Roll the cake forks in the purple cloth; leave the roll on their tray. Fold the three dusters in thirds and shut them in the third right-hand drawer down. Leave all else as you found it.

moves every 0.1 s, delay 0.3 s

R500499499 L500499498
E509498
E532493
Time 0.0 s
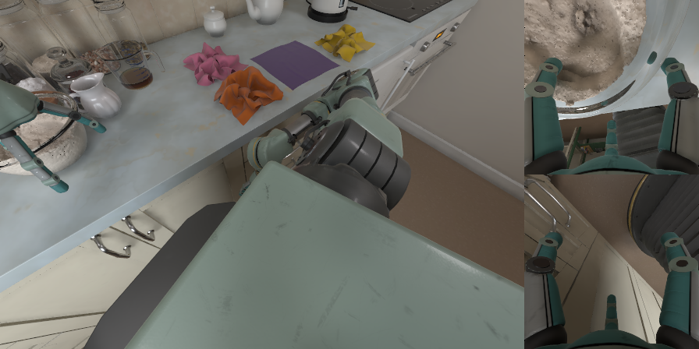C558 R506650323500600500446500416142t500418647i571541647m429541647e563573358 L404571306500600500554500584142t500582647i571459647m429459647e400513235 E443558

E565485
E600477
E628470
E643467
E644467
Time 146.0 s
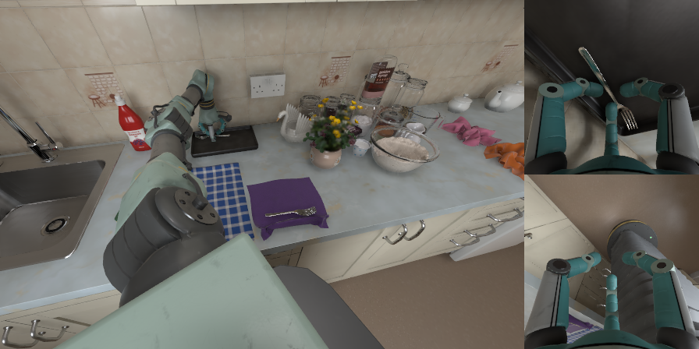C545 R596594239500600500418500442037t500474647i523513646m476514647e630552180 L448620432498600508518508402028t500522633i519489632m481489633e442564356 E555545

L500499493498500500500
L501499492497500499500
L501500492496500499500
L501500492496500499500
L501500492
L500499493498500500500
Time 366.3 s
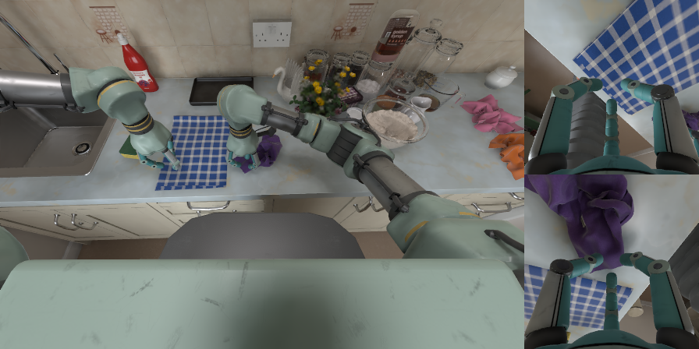C560 R490631337500600500483500402029t500477647i519511646m480511646e556586317 L433616328500600500510500600032t500524647i520488646m479488646e380529292 E500560

hold
R501501499
hold
hold
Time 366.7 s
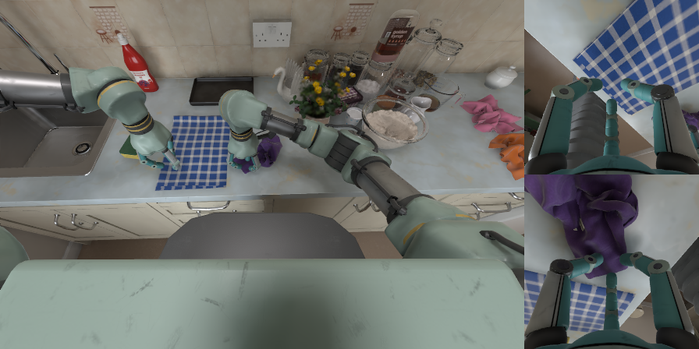C560 R490634338500600500483500402029t500478646i519511646m480511646e555589315 L433616328500600500510500600032t500524647i520488646m479488646e380529292 E500560

Rt500499501
R501501498
Rt500498501
R501502498
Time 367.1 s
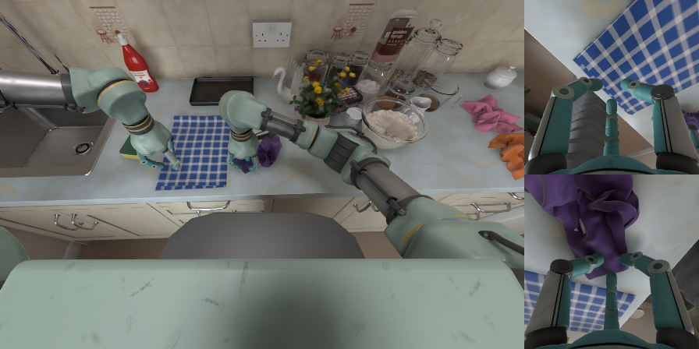C560 R490634338500600501483501402028t500478646i519511646m480511646e555589315 L433617328500600500510500600032t500524647i520488646m479488646e380529292 E500560

hold
hold
Rt500497502
Rt500496502
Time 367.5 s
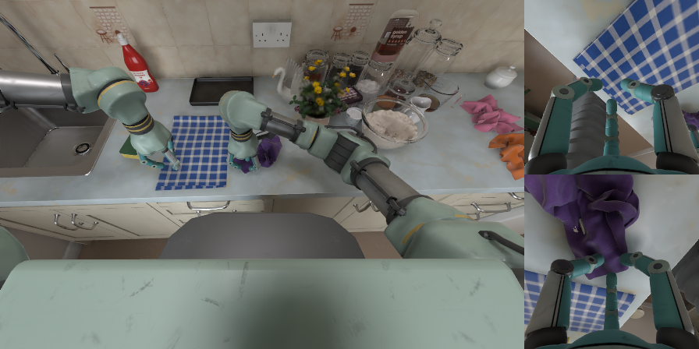C560 R490634338500600501483501402028t500479646i519511646m480511646e555589315 L433617328500600500510500600032t500524647i520488646m479488646e380529292 E500560

hold
hold
Rt500495502
hold
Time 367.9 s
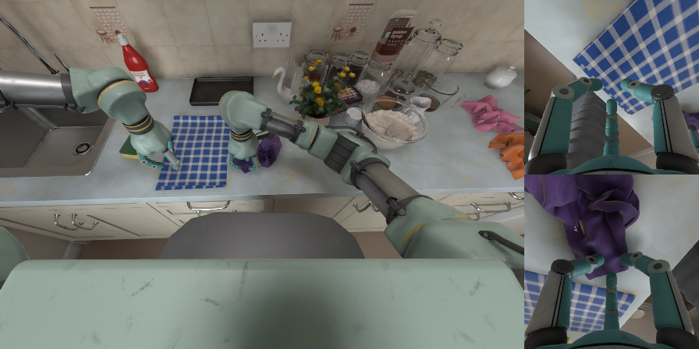C560 R490634338500600501483501402028t500479646i519511646m480511646e555589315 L433616328500600500510500600032t500524647i520488646m479488646e380529292 E500560

hold
R502501499t500497502
Rt500503501i496498500m504498500
Rt500504500
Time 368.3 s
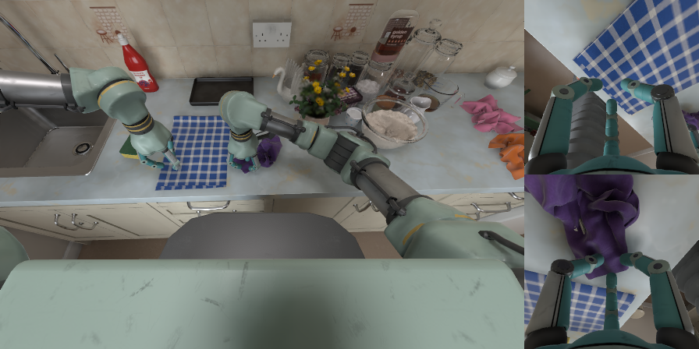C560 R489634338500600501483501402028t500478646i519511646m480511646e555589315 L433616328500600500510500600032t500524647i520488646m479488646e380529292 E500560

R501502498t500505500i496498500m504498500
Rt500504500i496497500m504498500
R501500498t500504500i496497500m504498500
R501499499t500505500i496497500m504498500
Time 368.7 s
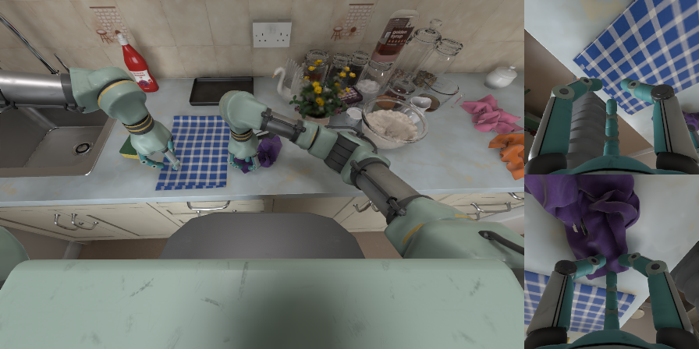C560 R490634338500600500483500402019t500484646i516509646m484509646e555589315 L433617328500600500510500600032t500524647i520488646m479488646e380529292 E500560

R501500499t500504500i496498500m504497500
R501501499t500504500i496498500m504497500
R501502499t500505500i496498500m504497500
R501503499i496498500m505498500
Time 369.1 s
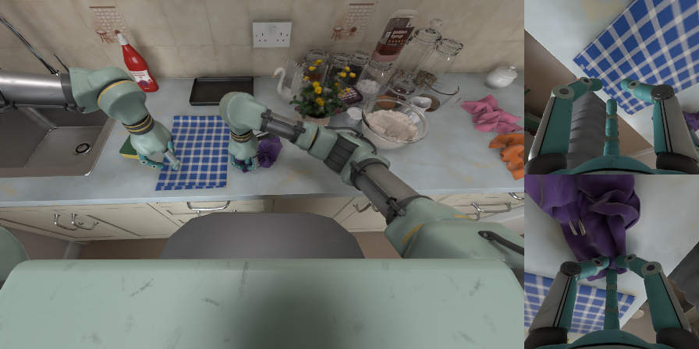C560 R490635338500600500483500402010t500488646i512507647m488507647e555589315 L433616328500600500510500600032t500524647i520488646m479488646e380529292 E500560

Rt500505500i496498500m505498500
R502502499t500506500i500499500m505497500 L501499499
Rt500502499i498499499m502499499
R502502499t500516490i480489487m520489486
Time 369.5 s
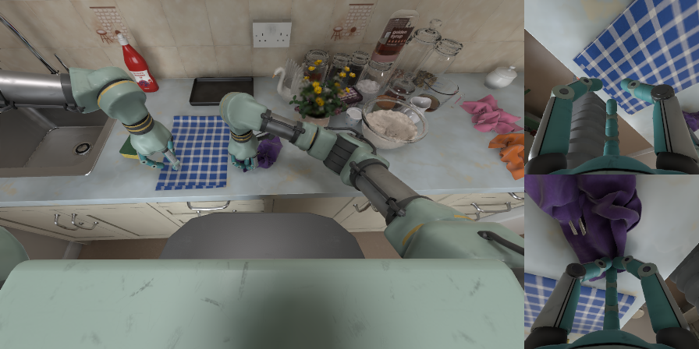C560 R489635338500600500483500402003t500492648i509505647m491505648e555589315 L433616328500600500510500600032t500524647i520488646m479488646e380529292 E500560

Rt500528480i466480472m533481471
Rt500534473i460476459m537479460
Rt500533474m536479462
Ri461477460
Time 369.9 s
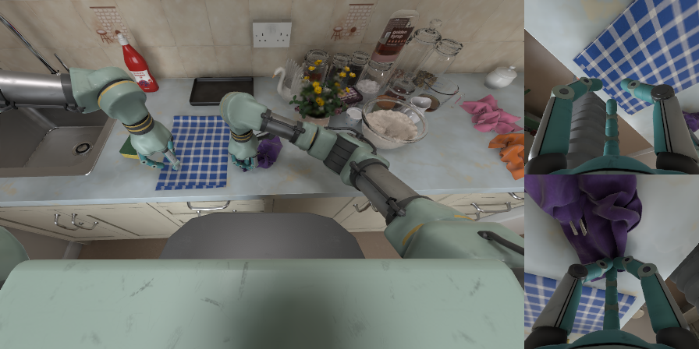C560 R490635338500600500483500402000t500494647i508505647m495503645e555589315 L433617328500600500510500600032t500524647i520488646m479488646e380529292 E500560

hold
hold
R502502498
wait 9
R502497500
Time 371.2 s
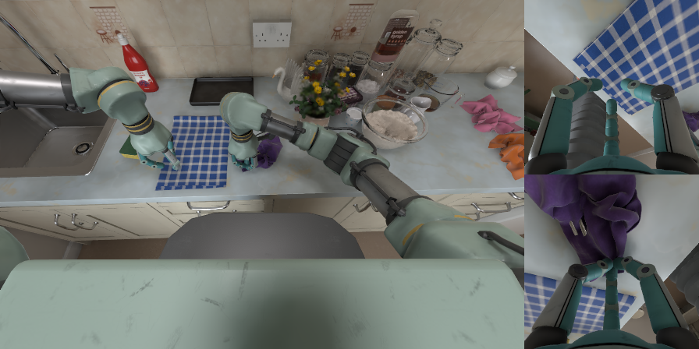C560 R490635338500600500483500402000t500494646i507506647m495503645e555589315 L433617328500600500510500600032t500524647i520488646m479488646e380529292 E500560

R503495500
R503491502
R503487501
R503483502
R504482501
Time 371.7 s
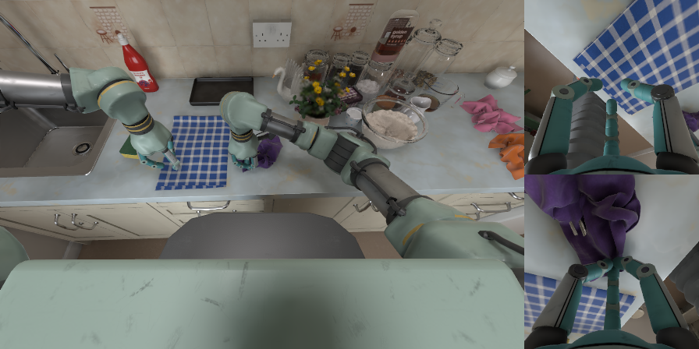C560 R490634338500600500483500402000t500495646i508505647m498504644e555588315 L433617328500600500510500600032t500524647i520488646m479488646e380529292 E500560

R504482502
R504483503
R504483504
R504484505
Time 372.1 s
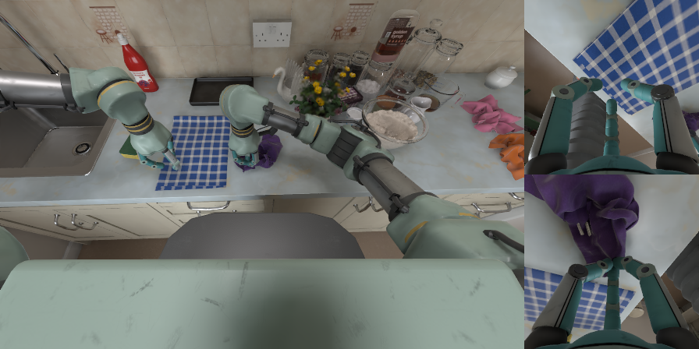C560 R491629339500600500483500402000t500495646i508505647m498504644e557584318 L433616328500600500510500600032t500524647i520488646m479488646e380529292 E500560

R505484505
R505484505
R505483505
R505483505
